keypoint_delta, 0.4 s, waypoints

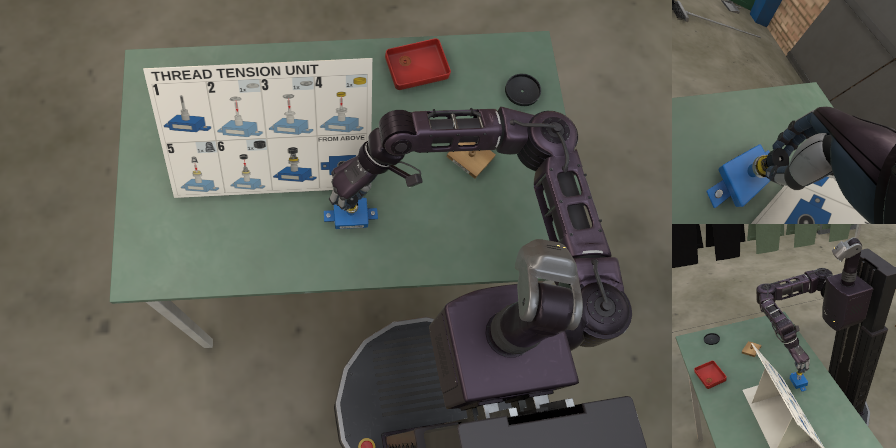R 37 1183 466, 1 100 1, -88 1 -48, 18, tips 13 22 105, 20 52 105, 5 53 105, -8 34 55, -17 33 50. Base. Camera 1278, 0 94 33, 100 0 0

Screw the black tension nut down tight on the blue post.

R500499501488501484512501516t502517495i499493498m499492497r500500496l500500497 B500500500
